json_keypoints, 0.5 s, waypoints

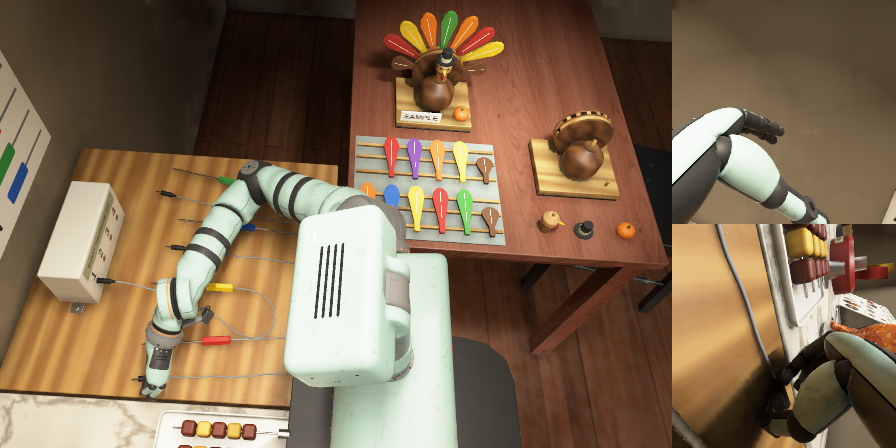R 465 -35 0, 51 7 -86, -13 99 0, 5, tips 14 23 90, 16 46 91, 6 36 62. L 454 195 444, 67 -66 -33, -74 -61 -30, 81, tips 13 10 103, 18 -89 104, 3 -89 105. Base. Camera 143 246 1069, -1 -53 -85, -100 -6 5
{"right": {"points": [403.9, -43.1, 103.1, 466.7, -47.4, 0.2, 463.4, -22.3, 0.3], "thumb": [14.0, 23.2, 90.3], "index": [15.7, 46.1, 90.8], "middle": [5.6, 36.4, 62.1]}, "left": {"points": [372.7, 275.0, 482.9, 416.3, 165.1, 428.7, 490.7, 225.9, 458.5], "thumb": [12.7, 10.3, 103.3], "index": [17.8, -89.0, 104.3], "middle": [3.4, -89.5, 105.3]}, "base": [0.0, 0.0, 0.000]}

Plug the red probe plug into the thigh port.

{"right": {"points": [404.1, -43.7, 100.9, 466.7, -45.7, -1.9, 464.1, -25.9, -1.9], "thumb": [15.2, 30.6, 87.4], "index": [16.9, 39.9, 88.1], "middle": [5.7, 36.4, 59.1]}, "left": {"points": [373.2, 274.5, 482.9, 416.9, 164.6, 428.6, 491.2, 225.4, 458.5]}, "base": [0.2, -0.1, 0.000]}
